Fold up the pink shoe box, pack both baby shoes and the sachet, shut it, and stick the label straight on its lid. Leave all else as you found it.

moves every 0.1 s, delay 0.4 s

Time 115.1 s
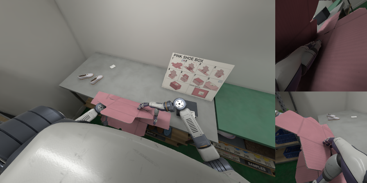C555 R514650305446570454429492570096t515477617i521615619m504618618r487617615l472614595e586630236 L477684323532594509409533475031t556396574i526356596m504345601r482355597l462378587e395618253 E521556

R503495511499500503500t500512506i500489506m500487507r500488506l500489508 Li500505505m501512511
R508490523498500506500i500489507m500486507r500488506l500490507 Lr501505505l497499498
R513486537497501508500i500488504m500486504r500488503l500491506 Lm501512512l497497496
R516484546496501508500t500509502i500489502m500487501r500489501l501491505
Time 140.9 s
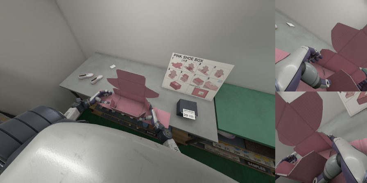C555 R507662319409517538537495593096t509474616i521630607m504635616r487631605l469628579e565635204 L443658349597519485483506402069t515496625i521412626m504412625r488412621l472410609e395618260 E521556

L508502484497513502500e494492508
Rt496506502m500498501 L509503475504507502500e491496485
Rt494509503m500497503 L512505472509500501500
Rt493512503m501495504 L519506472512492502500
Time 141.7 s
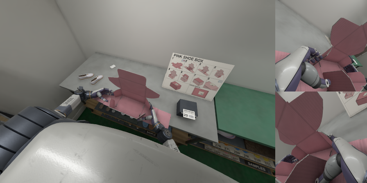C555 R507662319409517539538495592096t503477617i521631606m504636616r487631605l468629577e564635204 L447658346587519455455496411068t515495625i521412626m504412625r488412621l472410609e393614277 E521556

L531505493506502498500
Rt488501497m500500499 L531504492504501498500
Rt488501497 L528503492503501499500i501500501e508506493
Rt489500497 L523502493
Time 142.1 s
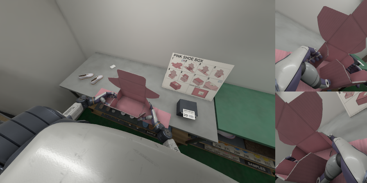C555 R508662320409517539538495592096t500478616i521631606m504635617r487631605l468629577e565635204 L457660339591526468464512407067t515495624i521413625m504412625r488412621l472410609e396618260 E521556

Rt495502498m500498500 L518502496t501501500
Rt502501501m500497501 L512501498
Rt504500502m500497503 Lt501502500
Li499500500
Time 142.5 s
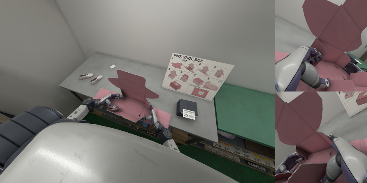C555 R507662320409517539538495592096t489478613i521631606m504636616r487631605l468629577e564635204 L466661336591526468463516409066t515493625i521412625m504412625r488412621l472410609e399621258 E521556

hold
Rt500500499m500499501 Lt500502500
Rm500498501
Rt500503501m500497502 Lt499502499
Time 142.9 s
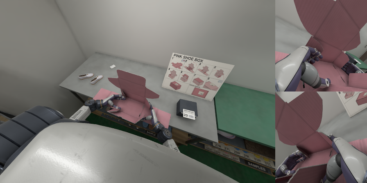C555 R507662320409517538538494592096t489481615i521631606m504636616r487631605l468629577e564635204 L470661334591526468463517409066t516493625i522412626m504412625r488412621l472410609e400621257 E521556

Rt497502500m500496502 L501502503500500500500t499502499
Rt498499499m500497501l498500499 L502502504t499496500i500505500m500506500r500506500l500506500
Rt499499499i500499500m500499500l499500500 L504502509t499494500i500511500m500510500r500511500l500511500
Rt502498499i500501500m500501499l500500499 L506501515m500505500r500505500l500505500
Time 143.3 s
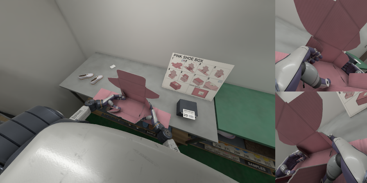C555 R507662320409517539538494592096t489480613i521631606m504636616r487631605l468629577e564635204 L470661334591526468463517409067t516494625i521412626m504412625r488412621l472410609e400621257 E521556

Rt502496498i500501500m500503498l500501499 L505501515t500495500i500505500m500505500r500505500l500504500
Rt502496498i500500501m500505496 L502502512t500496500i500502500
Rt513491497i500498501m500504490l500499502 L494501509t500495500i500503500
Rt518490497i500497502m500500491l500498503 L485500510499501500500t501483497i500510498m500504499
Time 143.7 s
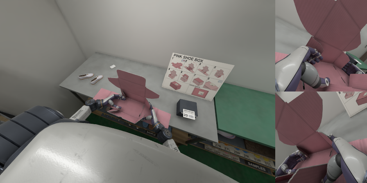C555 R507662320409517539538495592096t488479613i521632606m504636615r487631605l468628578e564635204 L471661336591526468463517409053t515489624i521421626m504421625r488420622l473419609e401622259 E521556

Rt518491497i501496502m500496495l501497505 L471499515499502500500t501476495i500513497m500505498
Rt513494497m500495500l500497505 L461498520498503501500t501485498i500507499m500503500e487489521
Rt508496498i501496502m500494502l500497505 L455497522498503502500t500499501i500499501m500499501e485487525
Rt505498498i500497502l501495507 L456497522499503504500t499519504i500489502m500494502e484485523
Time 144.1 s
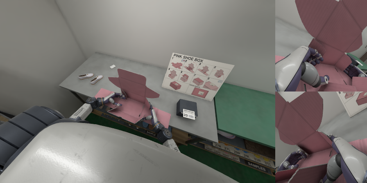C555 R507662320409517539538495592096t500470610i521632606m504639607r487631605l469628578e564635204 L469660340591526468463517409040t516480624i521426625m504425625r488422622l473420609e401622262 E521556

Rt503499499m500497501l500495507 L465496519502501513500e480481514
Rm500498500l500494508 L479496515504499517500e479480504
L491498508m500499500
R498514499m500499500 L498501503501500504500
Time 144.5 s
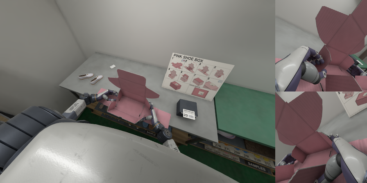C555 R507662320410517539539495592096t513464607i521630607m504632608r487631605l469627580e564635204 L453659346589527464459514410028t516471623i521429625m504426625r488422622l473420609e396618270 E521556

Rl499496505 L501502502500500501500
hold
hold
R500501502500500500500l498497504
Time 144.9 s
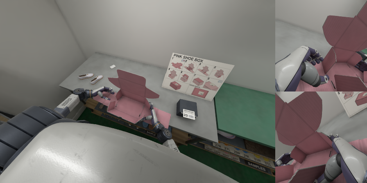C555 R507662320410517539539495592096t515464606i521630607m504630608r487631605l470625584e564635204 L447658350584542466458511410046t515484625i521423625m504423626r488422622l473420609e390613271 E521556

hold
hold
Rl498500500
Rl498501499
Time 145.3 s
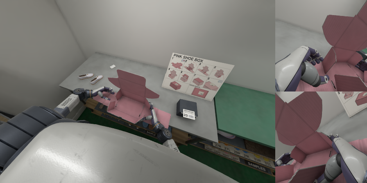C555 R507662319410519540539494592096t515464606i521630607m504630608r487631605l471624585e565635203 L447658349584542466458511410046t515484625i521423625m504423626r488422622l473420609e390612271 E521556

hold
R499506499498499506500l498501498 L498500501500500502500
R498512497497497511500i500501500l498501498 L497499501501500504500
R497514496497497512500l497501498 L496497502504499512500
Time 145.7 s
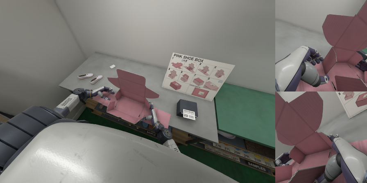C555 R507662319410519540539494592096t515464606i521628608m504630608r487631605l470622587e564635203 L447658349584542466458511410046t515484625i521423625m504423626r488422622l473420609e390612270 E521556

R496515496l497502498 L496498506507498521500
L496497510509497528500
R496516497l497502497 L496498511509497531500
Rl497501498 L497497509509497531500e468448515
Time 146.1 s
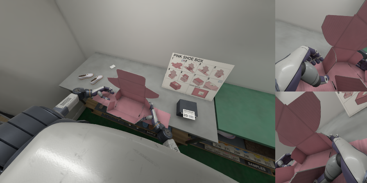C555 R508662320408513538538496593096t515464606i521629608m504630608r487631605l470623586e563635204 L446658350581548467457510410046t515484625i521423625m504423626r488422622l473420609e388610270 E521556

Ri500499500l497501498 L498497509509497530500e471438528
Rl497501499 L500499509509497527500e478434538
Ri500499500 L500501508508498523500e489449535
Rl497501497 L500504507506499518500e498484515
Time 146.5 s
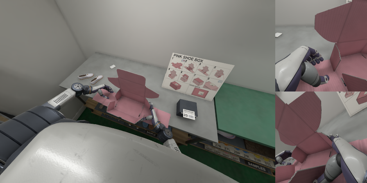C555 R508662319408515537537495593096t515464606i521630607m504630608r487631605l470624585e564635204 L444658353557579477458504409046t515484625i521423625m504423626r488422622l473420609e377595272 E521556

Rl497502497 L499512506504498513500e505516498
Rl497502497 L499522504503498508500
Rl497501497 L499525503
L499522503
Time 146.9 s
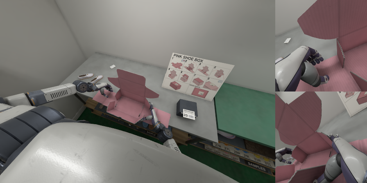C555 R507662319408516537537495593096t515464606i521630606m504630608r487631605l470624584e564635204 L443658355529595488459501409046t515484625i521423625m504423626r488422622l473420609e371577283 E521556

Rl497501497 L499517503
Ri500499501l496502497 L500514502
Rl496502496 L500513501
Rl496502496 L499516499
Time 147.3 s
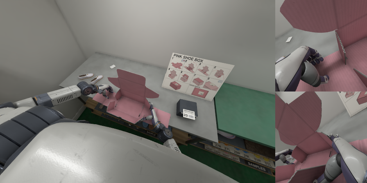C555 R507662319408516537537495593096t515464606i521630606m504630608r487631605l470624584e565635204 L442665356523597491461500408046t515484625i521423625m504423626r488422622l473420609e374585281 E521556

Rl496503495 L497517496m500497501
Rl496503494 L495517492497498501500r499497501
Rl496503494 L494517488497497500500m499496502
Ri500498502l496503493 L493517485497496500500t499501500m499497502r499498502
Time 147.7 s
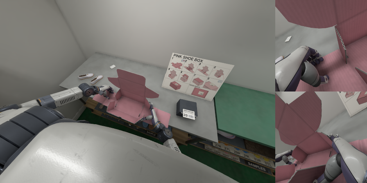C555 R507662320408515537536495593096t515464606i521630606m504630608r487631605l470625584e564635205 L442668358523597493461503408045t515484625i521423625m504425624r488424621l473420609e375589281 E521556

Rl496504493 L492517482496496500500t500504500
L491517481495496500500r499503501
Rl496504493 L492517485t500506500m499506500r499507500
Rl496504493 L494517489494498501500m498512500r499509500
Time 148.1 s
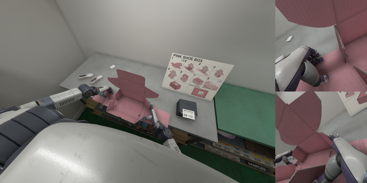C555 R507662320408515536536495593096t515464606i521630607m504630608r487631605l470625583e564635205 L441668356523597495463504407043t515479624i521423625m505419625r488418622l473420609e374589278 E521556

Rl496504493 L495517492t499506501m498514500r498510499
Ri500497501 Lt499506501m499515499r498511499
Lt499506501m499517499r499510499
L494517492494498501500t499507501m499518498r500507499
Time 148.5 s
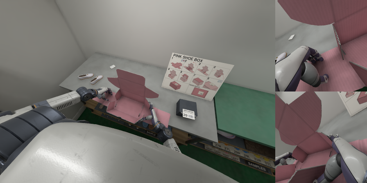C555 R507662320408515536536495593096t515464606i521630607m504630608r487631605l469626582e564635205 L440668353524597497466505406048t515481624i521423625m505412626r488415622l473420609e373589274 E521556

L493516489494497501500t499508501m499514499
L492514487t499509501m500510499
Ri501498502 L492513486495497501500t499511501m500505500r499504500
L492512487496497501500t499511500m500502500
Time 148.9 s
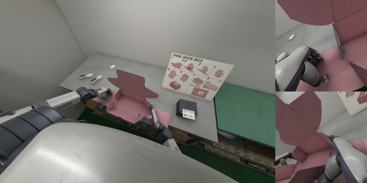C555 R507662320408515536536495593096t515464606i521630607m504630608r487631605l469626581e564635205 L440668352523597497466505406043t515481624i521423625m504423625r487423621l473420609e373589273 E521556

Rl496503493 L493512487496496500500t498511500m500499501r499502501
Rl496503493 L493512489m500497501
Rl496503493 Lm500496501
Rl496503493 Lt500501500m500496501r498506500
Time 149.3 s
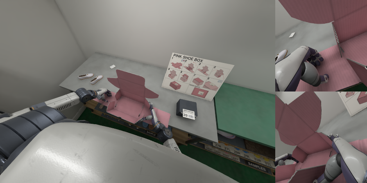C555 R507662319408515536536495593096t515464606i521630607m504630608r487631605l469626581e564635205 L439668349523597495469503405041t516483624i521423625m503431624r488424621l473420609e373589270 E521556

Rl496503493 Lt500499501m500496501
Rl496503493 Lt500498501r498508500
Ri500498502l496503493 L496511496t500503500i500493500m501489501r498502500l500494500
Rl496503493 L496504497t501514499i500485500m501480501r497495501l500488499
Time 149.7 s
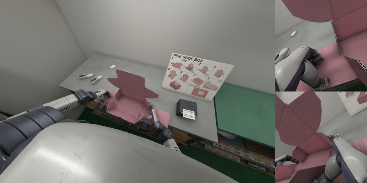C555 R507662319408515536536495593096t515464606i521630607m504630608r487631605l469626581e564635205 L438668347524597496470504405051t514491624i521423625m504427625r488419622l473420609e373589267 E521556

Rl496503494 L497495499t501517499m501477500r497493501
Rl496503494 L498488508496500496500t501509499m500479499r497491500
Rl496503494 L502483517495502491500t500499500m500494499r500492499l500497499
Rl496503493 L504487521494504488500m499503500r501495499e493456548
